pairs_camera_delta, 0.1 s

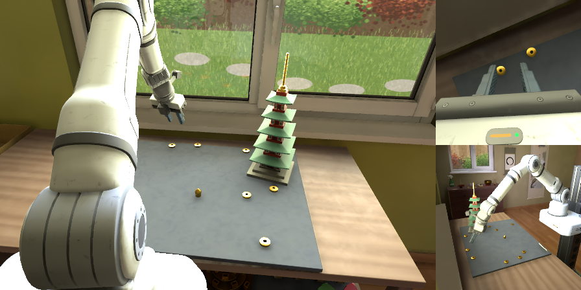R -154 -95 1053, 16 55 82, 93 21 -32, 38. Base. Camera 600, 2 -86 -51

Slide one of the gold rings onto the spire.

position x=-19 y=+38 z=+32 rotation rx=+2.5 ry=+0.5 rz=-0.7 | base forward=+0 left=+0 turn_left=+0.0
